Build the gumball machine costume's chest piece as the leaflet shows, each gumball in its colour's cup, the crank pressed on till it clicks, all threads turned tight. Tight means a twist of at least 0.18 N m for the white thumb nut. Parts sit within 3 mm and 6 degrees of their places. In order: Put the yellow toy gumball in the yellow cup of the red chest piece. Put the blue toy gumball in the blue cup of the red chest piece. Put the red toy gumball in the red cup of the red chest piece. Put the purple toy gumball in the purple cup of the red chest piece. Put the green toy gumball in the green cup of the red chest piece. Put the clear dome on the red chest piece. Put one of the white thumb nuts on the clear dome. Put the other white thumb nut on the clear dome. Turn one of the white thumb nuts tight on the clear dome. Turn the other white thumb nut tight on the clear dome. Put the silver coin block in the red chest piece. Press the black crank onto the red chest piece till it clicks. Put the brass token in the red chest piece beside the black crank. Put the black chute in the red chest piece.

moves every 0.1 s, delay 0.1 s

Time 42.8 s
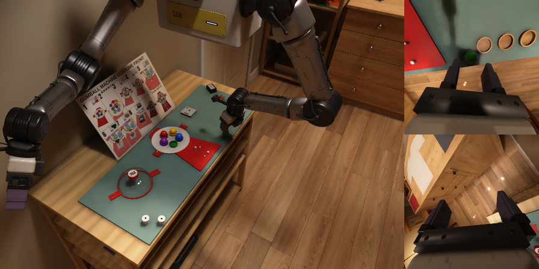C543 R394657360478578441452543576094e410635467 L534731506483597520576500565046e603659451

L498509501
L496515502
L495519503
L496520504
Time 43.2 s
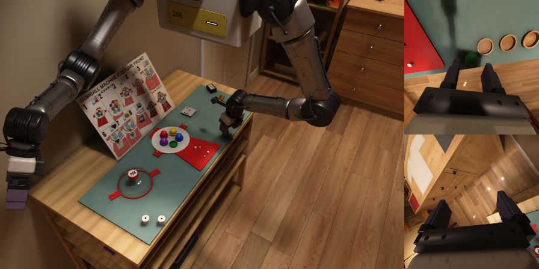C543 R394657360478578441452543576094e410635467 L533736507483597520576500565046e601661452

L497517503500500500479
L498511502
L499506501
hold
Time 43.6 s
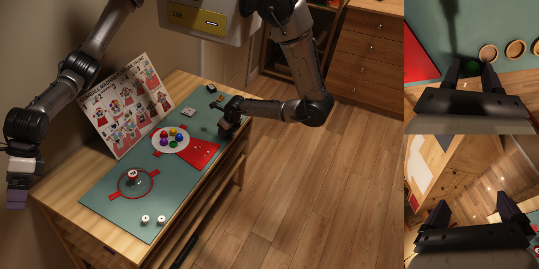C543 R394657360478578441452543576094e410635467 L532742508483597520576500565044e598662454

hold
hold
L500500500
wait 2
L497494499500498499500
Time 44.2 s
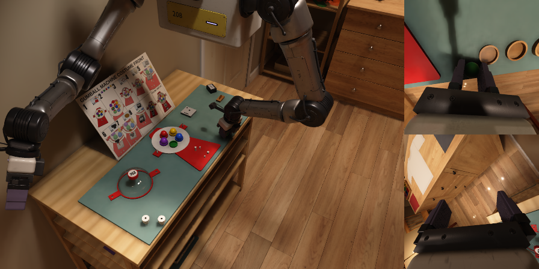C543 R394657360478578441452543576094e410635467 L532743508483597520576500565029e598662454

L492487498500495499500
L481479495502488498500e497502500
L469473491503481497500
L455473486504474497500
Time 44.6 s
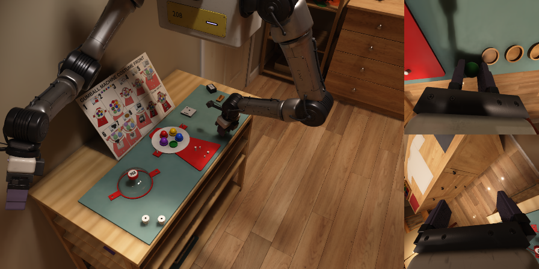C543 R394657360478578441452543576094e410635467 L526736506483597520567497574029e597663455

L447478485504469497500
L443485484504466498500
L443491483504465498500
L444499482504465495500
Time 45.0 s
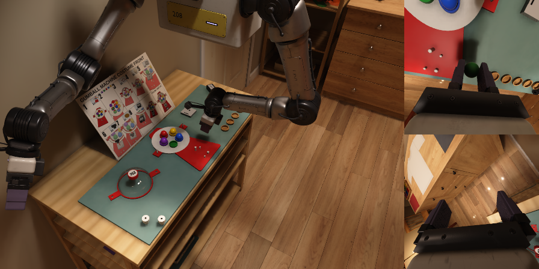C543 R394657360478578441452543576094e410635467 L504728500479596517528489595029e587668465

L446506483504466491500
L450512485504469488500
L458514487503473486500
L469513490502480487500
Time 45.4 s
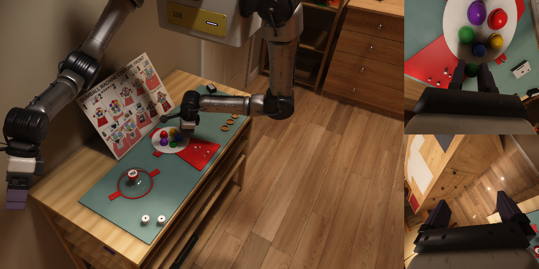C543 R394657360478578441452543576094e410635467 L482731493486598514479483596029e566671476

L480509494501487490500
L491505497500494495500
hold
L501500499
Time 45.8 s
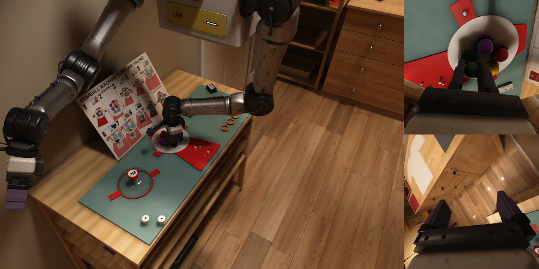C543 R394657360478578441452543576094e410635467 L475734491495599513461486591029e557671479

hold
hold
hold
L500502500
L500505500
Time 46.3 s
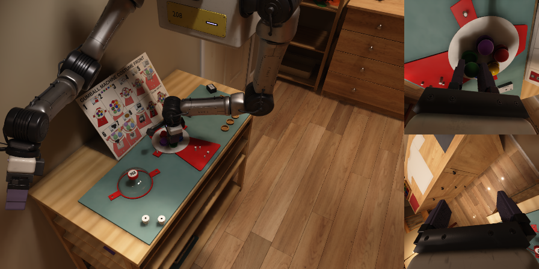C543 R394657360478578441452543576094e410635467 L475734491495599513462486591029e557672479

L499508499
L499510499
L500511499
L500510500
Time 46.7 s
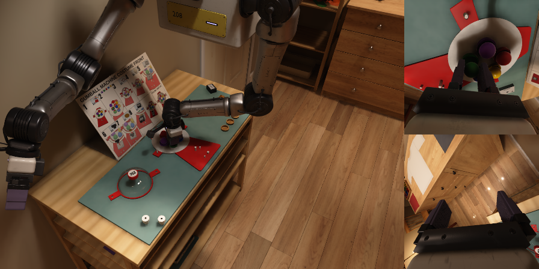C543 R394657360478578441452543576094e410635467 L475738491495599513462486591029e556672479

L500507500
L500504500
hold
hold
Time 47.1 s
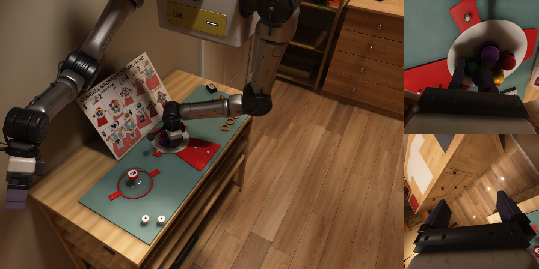C543 R394657360478578441452543576094e410635467 L475741491495599513462486591029e555672478

hold
L500500501500500500510
L500500501500500500507
hold
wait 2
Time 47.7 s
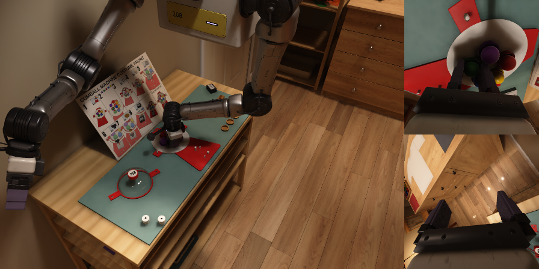C543 R394657360478578441452543576094e410635467 L475741491495599513462486591039e555672479

hold
hold
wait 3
L500494498499500501500
L498487494499500502500
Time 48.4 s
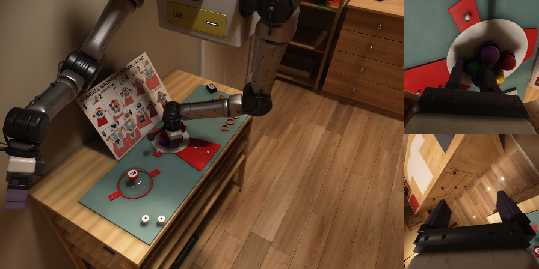C543 R394657360478578441452543576094e410635467 L475740491495599513462486591036e556672479

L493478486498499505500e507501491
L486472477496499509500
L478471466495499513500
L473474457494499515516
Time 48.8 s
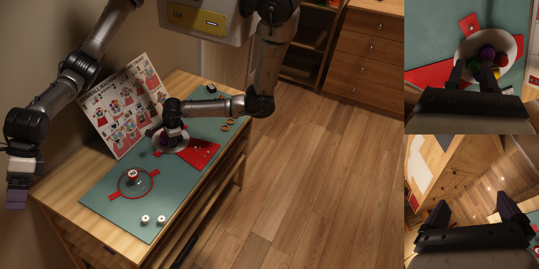C543 R394657360478578441452544576094e410635467 L471731484485598509462486592036e558672474

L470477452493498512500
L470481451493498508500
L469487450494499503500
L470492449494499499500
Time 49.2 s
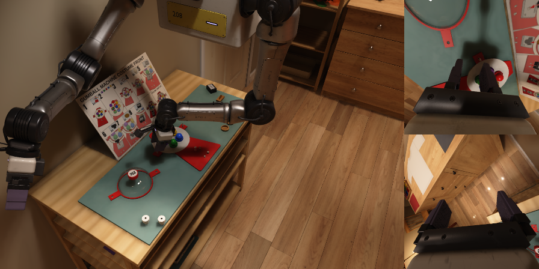C543 R394657360478578441452543576094e410635467 L458722464470595499462489592045e552672464

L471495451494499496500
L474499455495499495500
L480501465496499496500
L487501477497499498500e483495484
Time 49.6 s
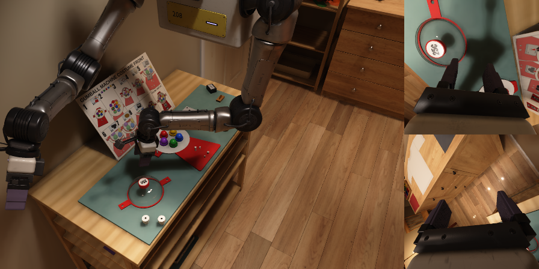C543 R394657360478578441452543576094e410635467 L446720444475596492461498592052e538670455

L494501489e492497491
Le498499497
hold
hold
